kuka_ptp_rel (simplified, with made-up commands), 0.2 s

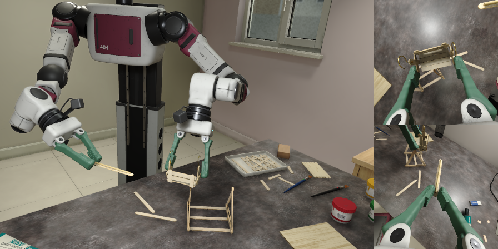R joints 50 -8 35 -123 61 -79, 544 147 162, 15 83 -54, 98 -18 -1, 8. L joints 14 52 93 -128 77 3, 480 367 150, 46 -4 -88, -6 -100 1, 76. Torso joints 779. Camera 1098 502 503, -91 -21 -35, -25 97 6

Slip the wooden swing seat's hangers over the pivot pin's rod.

R: PTP_REL {A1 -0.14, A2 -0.05, A3 0.34, A4 -0.20, A5 0.09, A6 0.19}
R: GRIP(0.0)
L: PTP_REL {A1 5.54, A2 -7.66, A3 -7.67, A4 -5.55, A5 -0.16, A6 -7.23}
L: GRIP(68.0)
